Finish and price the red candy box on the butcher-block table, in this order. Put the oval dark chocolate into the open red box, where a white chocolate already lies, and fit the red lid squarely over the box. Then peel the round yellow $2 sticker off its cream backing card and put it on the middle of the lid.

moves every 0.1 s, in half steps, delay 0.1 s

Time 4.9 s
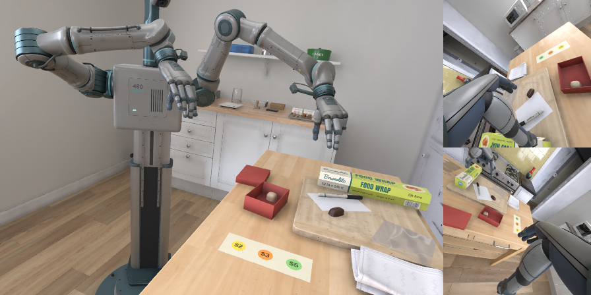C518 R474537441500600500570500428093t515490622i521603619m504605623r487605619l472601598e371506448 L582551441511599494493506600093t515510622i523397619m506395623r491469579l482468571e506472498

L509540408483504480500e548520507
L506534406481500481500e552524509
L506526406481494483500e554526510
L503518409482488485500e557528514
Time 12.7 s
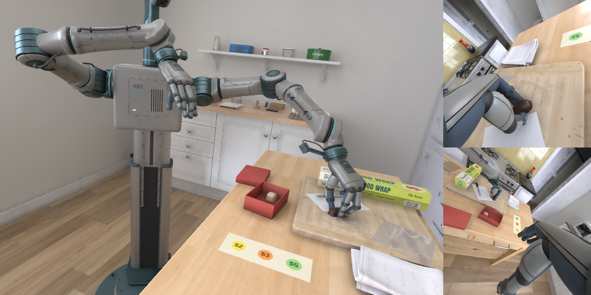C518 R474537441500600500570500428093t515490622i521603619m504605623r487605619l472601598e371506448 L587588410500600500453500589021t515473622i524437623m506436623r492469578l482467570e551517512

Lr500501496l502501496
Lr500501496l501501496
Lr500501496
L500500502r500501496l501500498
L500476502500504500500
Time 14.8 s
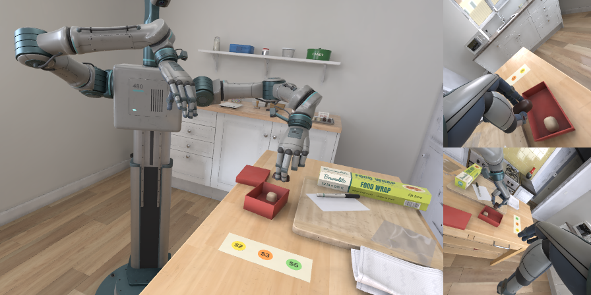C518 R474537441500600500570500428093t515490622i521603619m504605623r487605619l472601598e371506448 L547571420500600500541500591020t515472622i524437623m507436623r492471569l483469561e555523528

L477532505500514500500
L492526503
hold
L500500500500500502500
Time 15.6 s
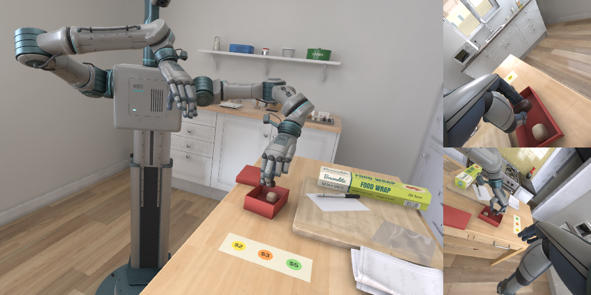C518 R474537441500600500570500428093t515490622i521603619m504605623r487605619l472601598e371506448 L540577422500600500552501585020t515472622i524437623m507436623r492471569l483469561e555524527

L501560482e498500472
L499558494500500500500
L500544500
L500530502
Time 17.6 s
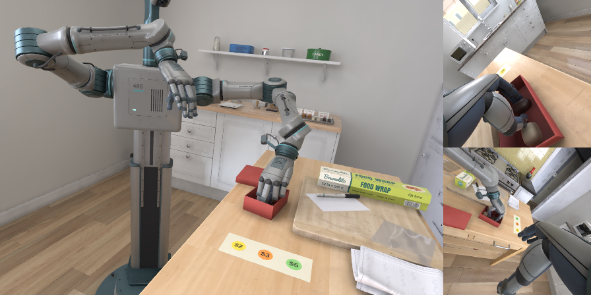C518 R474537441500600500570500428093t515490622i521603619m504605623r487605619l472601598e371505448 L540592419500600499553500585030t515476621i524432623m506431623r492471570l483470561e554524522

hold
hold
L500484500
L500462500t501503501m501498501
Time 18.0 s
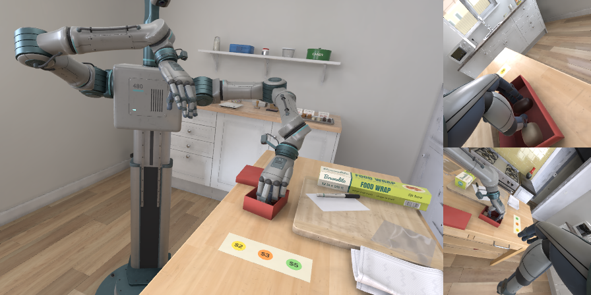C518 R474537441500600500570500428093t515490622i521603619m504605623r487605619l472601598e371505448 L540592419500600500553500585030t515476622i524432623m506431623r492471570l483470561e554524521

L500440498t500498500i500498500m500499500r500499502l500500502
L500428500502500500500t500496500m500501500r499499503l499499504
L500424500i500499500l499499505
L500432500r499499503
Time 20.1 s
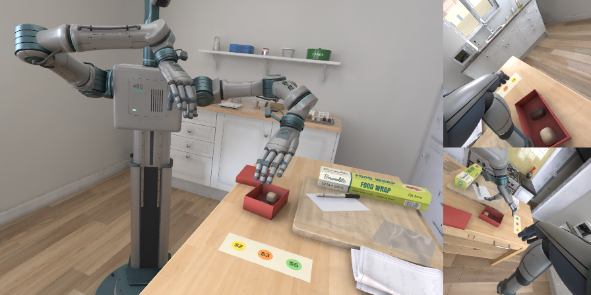C518 R474537441500600500570500428093t515490622i521603619m504605623r487605619l472601598e370503449 L540571419500600501553499585093t515537605i521369599m504368603r488368599l468377577e554520524

Re493440537
Re496442541
R500500500e498442545
Re503444546
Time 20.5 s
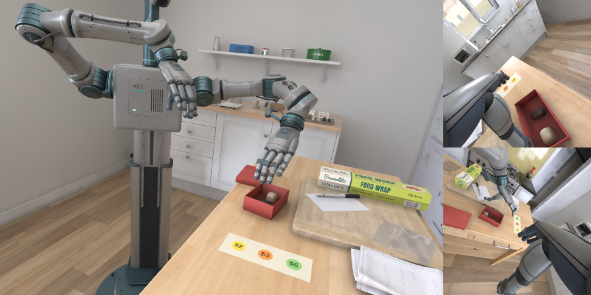C518 R474537441500600500570500428093t515490622i521603619m504605623r487605619l472601598e369490457 L540571419500600501553499585093t515537605i521369599m504368603r488368599l468376577e554520524

Re507446549
R491504495497498496500e494464539 L499500510500508500500t500491507i500513511m500512511r500512511l503509511
R476514485491494491500 L498502527500522500500t500489510
R463522479488492488500e448508506 L496502539500532500500t500488509i500513511m500513511r500511510l503509511
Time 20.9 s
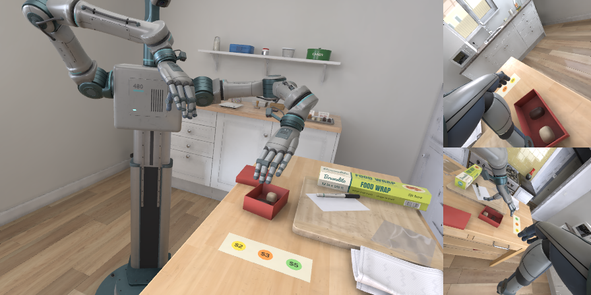C518 R473538441502600498571498429093t515490622i521603619m504605623r487605619l472602598e369480467 L540571421500600501557500582093t515533608i521375605m504373609r488373605l470380582e554521524

R458524478488490488500e442514506 L496502543500536500500t500490506i500511508m500509507r500511508l501509508
R458524478488490486500e440522505 L496502545500536500500t500490505i500506504m500507504r500505504l501503503
R458526476486490486500 L498502545500536500500t500493504i500502501m500502501r500506504l500505504
R456528474486488484500 L500502542500536500500t500495503i500505502m500504501
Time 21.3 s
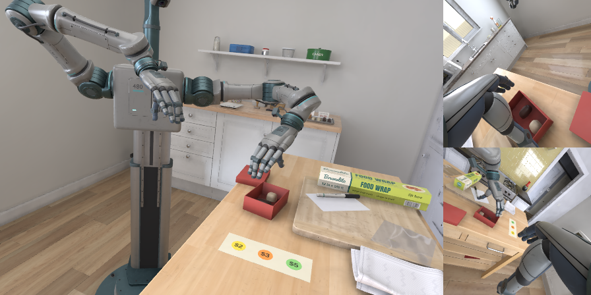C518 R464543435513599489575483435093t515490622i521603619m504605623r487605619l472602598e356483468 L539572430500600500577500564093t515520618i521388614m504385618r488385614l472389591e555525528

R454528474487488484500 L498502543502536500500t500505496i500502501m500502501
R452528475487490484500 L496502543502536500500t500502497
R454528474487490484500 L498502543502536500500t500501499m500501501
R456528476487488484500 L498502545502534500500t500497501
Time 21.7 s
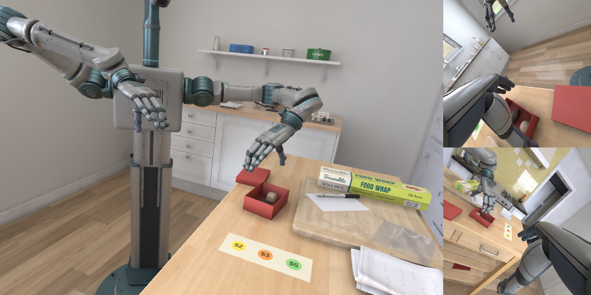C518 R456549430525595482576470443093t515490622i521603619m504605623r487605619l472602598e341492469 L539572438500600499590500544093t515520617i521390615m504387618r488387616l471392593e555529531

R456530476489488483500 L498502545502534500500t500489503i500505502m500504501
R454530474489490483500 L498504545502536500500t500499500i501500500m499500500
R454528472489490481500 L498504545502536500500t500501500m500499500
R454528472489490481500 L498502545502536502500i500497499
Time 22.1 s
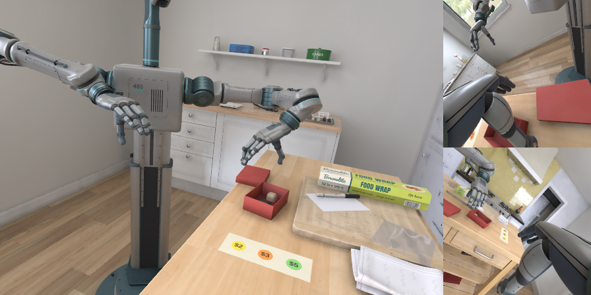C518 R445555424540588476576453455093t515490622i521603619m504605623r487605619l472602598e328506472 L539573449501600500599500515093t515514619i521392616m504389619r488387616l471392593e555532533

R454528472491490483500 L498502543500536502500
R456528474491490483500 L498504543500536500500
R460526476491490483500 L498506545502534500500
R464524477494490485500 L496512545502534500500
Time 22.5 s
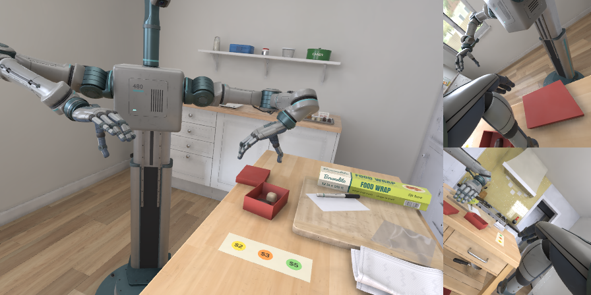C518 R437560419552581473572441463093t515490622i521603619m504605623r487605619l472602598e319517478 L538573458500600499600500491093t515517618i521389615m504388619r488387616l471392593e555535536

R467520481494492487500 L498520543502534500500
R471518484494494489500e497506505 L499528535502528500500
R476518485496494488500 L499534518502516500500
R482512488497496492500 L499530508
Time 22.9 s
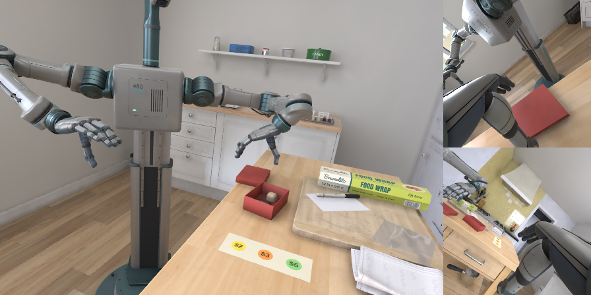C518 R429565414563573473567431472093t515490622i521603619m504605623r487605619l472602598e318519481 L538578467500600499594500466093t515517618i521389615m504388619r488387616l471392593e555539539

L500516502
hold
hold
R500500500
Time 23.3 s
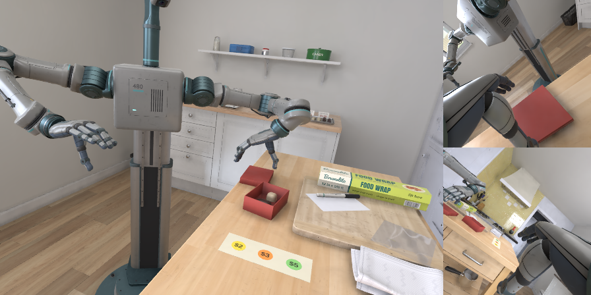C518 R428566413565571473566429473093t515490622i521603619m504605623r487605619l472602598e317519481 L538581468500600500594500465093t515517618i521389615m504388619r488387616l471392593e555540539

hold
hold
L526500496500498500500
L551502492500494498500
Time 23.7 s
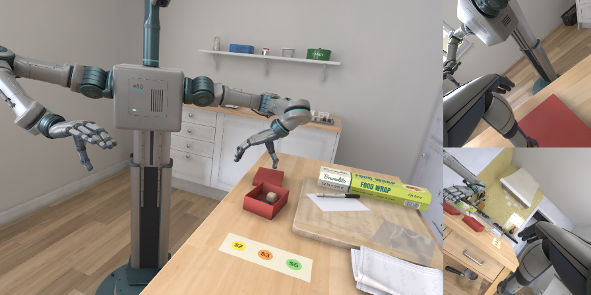C518 R427566413565571473566430473093t515490622i521603619m504605623r487605619l472602598e318519481 L538581468500600500594500465093t515517618i521389615m504388619r488387616l471392593e555540539

L557514492500494498500
L552526494502494500500
L532536495
L510544499
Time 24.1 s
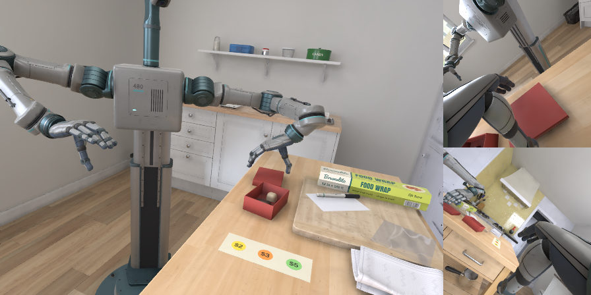C518 R428566413565571473566430473093t515490622i521603619m504605623r487605619l472602598e317519481 L550585466500600501595500470093t515517618i521389615m504388619r488387616l471392593e555537537

L500538500498500498500
L500528500
L500516500
hold
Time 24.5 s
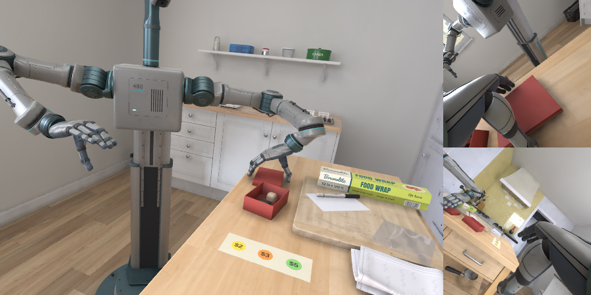C518 R427566413565571473566430473093t515490622i521603619m504605623r487605619l472602598e318519481 L550592466500600500595500470093t515517618i521389615m504388619r488387616l471392593e555537537

hold
hold
Lt500488504i500512506m500513504r500513504l501510507
hold
Li500512505m500511503l500509506
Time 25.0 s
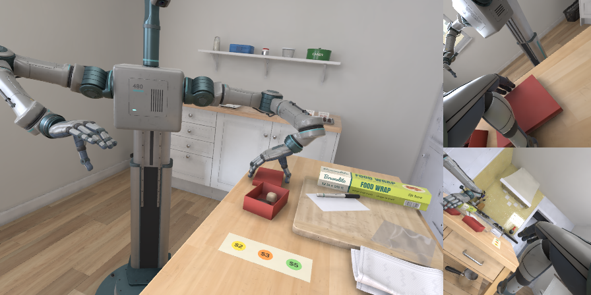C518 R427566413565571473566430473093t515490622i521603619m504605623r487605619l472602598e318519481 L550593466500600500595500470093t515512620i521395618m504394621r488394618l472396597e555537537

Li500509503m500511501r500511501l500507504
Lt500506498i500498499m500501500r500503500l500503502
Lt500500499i500499500m499500500
Lt500495500m500499500r500497500
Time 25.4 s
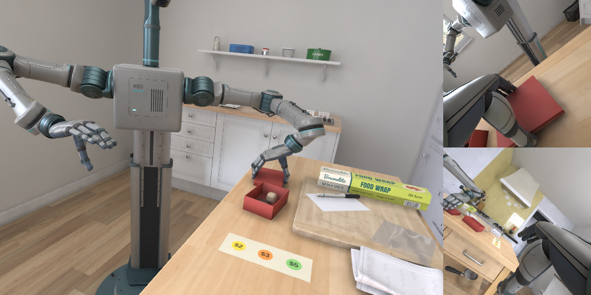C518 R427566413565571473566430473093t515490622i521603619m504605623r487605619l472602598e318519481 L550593466500600500595500470093t515510621i521401620m504403623r488404620l472405602e555537537

Lt500492502i500505501m500504500r500503500l500502501
hold
Lt500492502i500508502m500508500r500506500l500505502
Lt500491502r500501500
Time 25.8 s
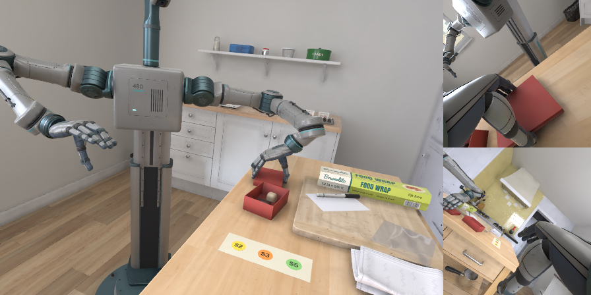C518 R427566413565571473566430473093t515490622i521603619m504605623r487605619l472602598e318519481 L550592466501600500595499470090t515508622i521402621m504404623r488404619l472406603e555537537

Lt500490502i500505501m500505500r500501500
Li500504501
Li500503501
hold
L500492500
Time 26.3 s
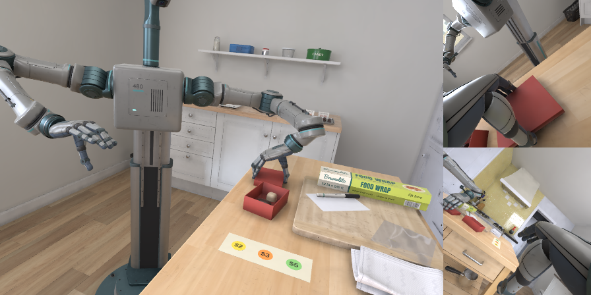C518 R427566413565571473566430473093t515490622i521603619m504605623r487605619l472602598e318519481 L550592466501600500595499470089t515508622i521403621m504405623r488405619l472410604e555537537

L500478500
L500462500
L500450500
L500448500502498502500
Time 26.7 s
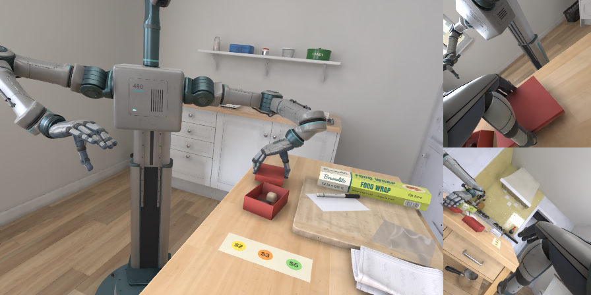C518 R428566413565571473566430473093t515490622i521603619m504605623r487605619l472602598e318519481 L550588466501600500595499470089t515508622i521403621m504405623r488405619l472410604e555537537

L500452500
L500466500t499490502r500501500
L500484500
L500496500
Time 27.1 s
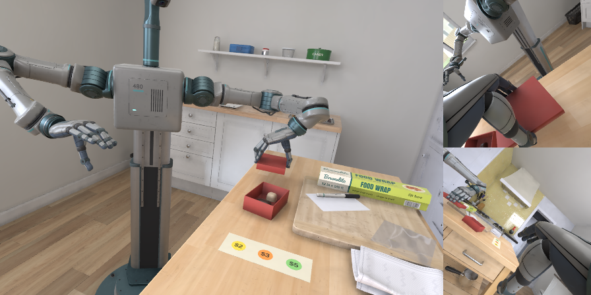C518 R427566413565571473566430473093t515490622i521603619m504605623r487605619l472602598e318519481 L550578466500600500596500471089t515508622i521403621m504405623r488405619l472410604e555536537

hold
hold
L493500469500506500500
L486498435500512502500
L481496412502516500500
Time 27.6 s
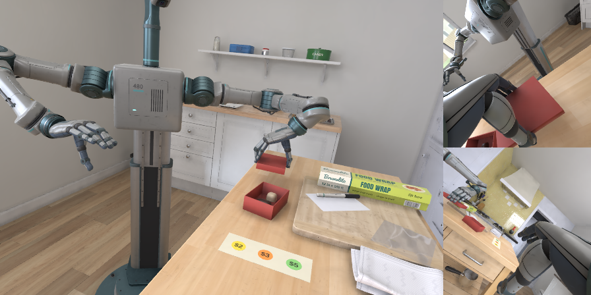C518 R428566414565571473566430473093t515490622i521603619m504605623r487605619l472602598e318519481 L550577464500600501595501469089t515508622i521403621m504405623r488405619l472410604e555533534

L477498400502518500500
L477498396502518500500
L477498398500518500500t499491501r500502501
L478498406500518500500
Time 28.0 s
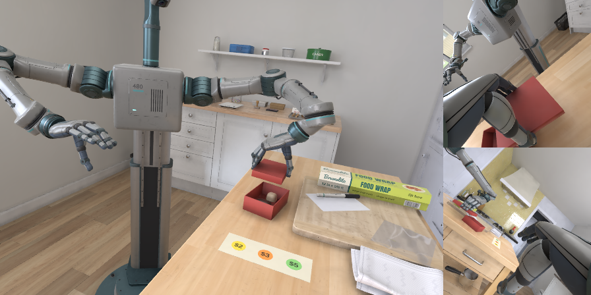C518 R427566413565571473566430473093t515490622i521603619m504605623r487605619l472602598e318519481 L545577443499600503590502457089t515508622i521403621m504405623r488405619l472410604e550515508

L480498416500516500500
L484498432500512500500r500501500
L489498451500508500500
L494498475
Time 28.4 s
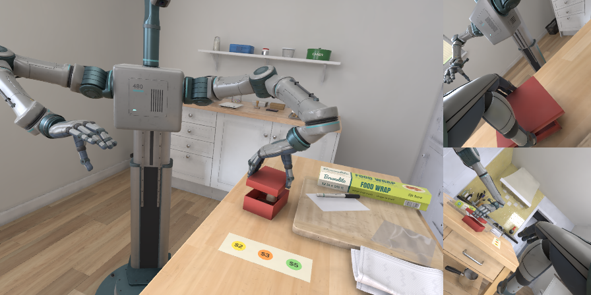C518 R427566413565571473566430473093t515490622i521603619m504605623r487605619l472602598e318519481 L541577425499600504585503447089t514508622i521403621m504405623r488405620l472410604e537515486

hold
hold
hold
L504508501496502503500
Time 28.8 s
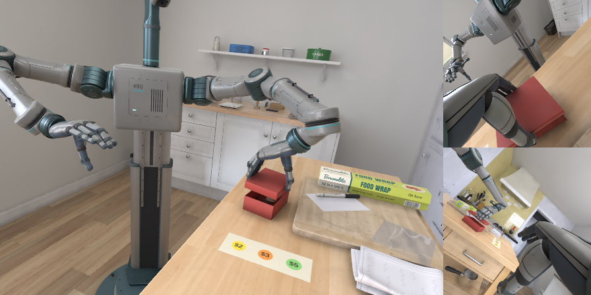C518 R428566413565571473566430473093t515490622i521603619m504605623r487605619l472602598e318519481 L540576422499600504584503446089t514508622i521403621m504405623r488405619l472410604e534516482

L506514501497502507500
L508516503497500507500
L506514501497500505500
L504514501
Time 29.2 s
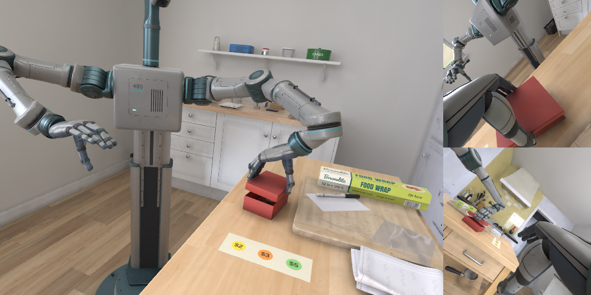C518 R427566413565571473566430473093t515490622i521603619m504605623r487605619l472602598e318519481 L541578422496600502583504445089t514508622i521403621m504405623r488405619l472410604e535518482

L500512500t501491501i500502500
L500510500
L500508500
L496506499
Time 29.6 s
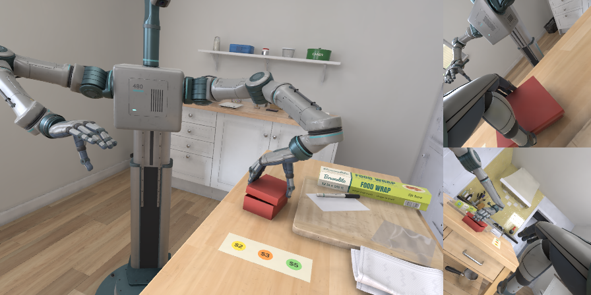C518 R427566413565571473566430473093t515490622i521603619m504605623r487605619l472602598e318519481 L541581422495600501583505445089t515508622i521403621m504405623r488405619l472410604e535519482

L490502499
L488500498
L492500497t498492502i499503501
L494504499499500496500
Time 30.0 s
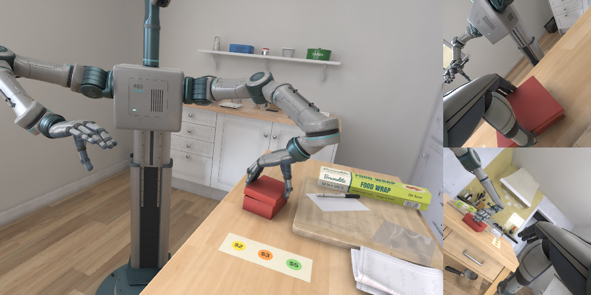C518 R428566413565571473566430473093t515490622i521603619m504605623r487605619l472602598e318519481 L540582422495600501583505445089t516508622i521403621m504405623r488405619l472410604e536519482

L496506499499500492500
L498508500501500490500
L496510501501500490500e505500505
L498510500
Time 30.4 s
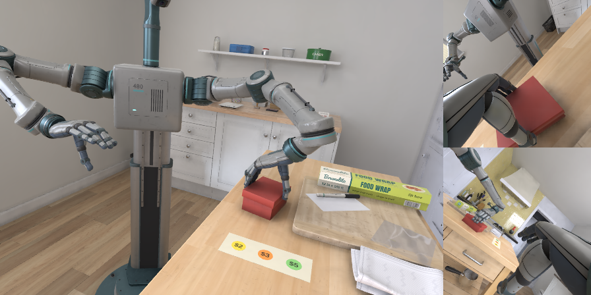C518 R428566413565571473566430473093t515490622i521603619m504605623r487605619l472602598e318519481 L539583421499600501583501445089t515508622i520403621m504405623r488405619l472410604e536518483

L502510502
L504510501500500500500
L504510499
L502508500
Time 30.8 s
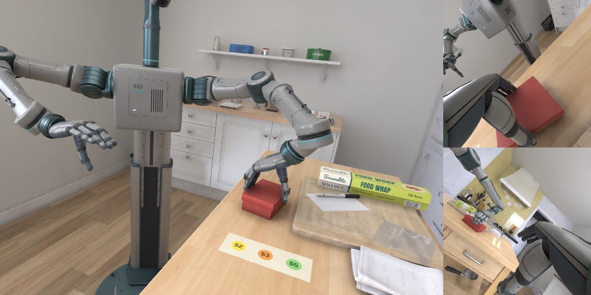C518 R427566413565571473566430473093t515490622i521603619m504605623r487605619l472602598e318519481 L539585422503600501583498445089t514508622i520403621m504405623r488405619l472410604e536519483

L502506500
hold
hold
L502502500
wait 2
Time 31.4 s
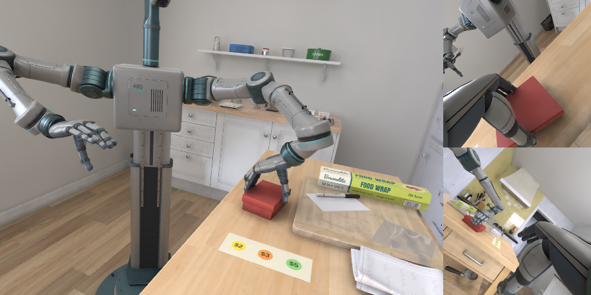C518 R427566413565571473566429473093t515490622i521603619m504605623r487605619l472602598e318519481 L539586422503600501583498445089t514508622i520403621m504405623r488405619l472410604e536519483

Lt501491501i501503500
Lt501492501
Lt500497500i500501500m500502500r500501500
Lt500501500i499499500m500499500r500499500l500499500
L500500500t500503499i499497500m500497500r500497500l500498499
Lt500505498i500496499m500495500r500495500l500496498
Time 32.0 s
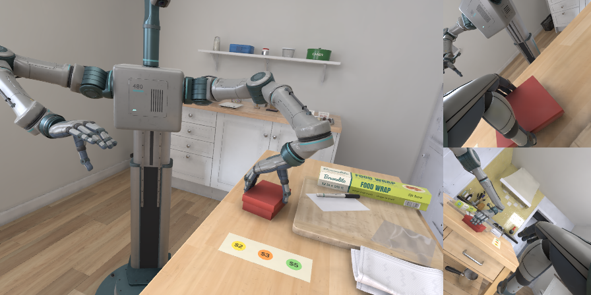C518 R427566413565571473566430473093t515490622i521603619m504605623r487605619l472602598e318519481 L540586422503600501583498445090t515508622i521402621m503404623r487405619l472410604e536519483

Lt500508496i500491496m500488498r500490499l500489494
Lt500504498i501493497r500492499l500489494
Lt500499501r500494499
Lr500496499l500496497
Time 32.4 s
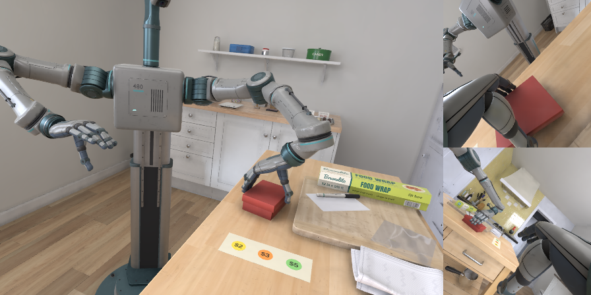C518 R428566413565571473566430473093t515490622i521603619m504605623r487605619l472602598e318519481 L540587422503600501583498445093t515516619i521394618m503394621r487395619l472400599e536519483

Ll500498499
hold
hold
L500488500
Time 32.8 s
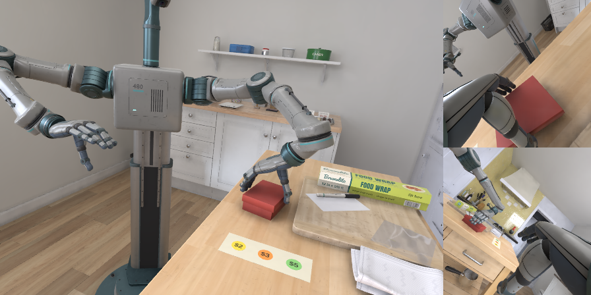C518 R427566413565571473566430473093t515490622i521603619m504605623r487605619l472602598e318519481 L539586422503600501583498445093t515513621i521393617m503392621r487391618l472396597e536519483

L500474502
L500460502
L500450502
L500448500
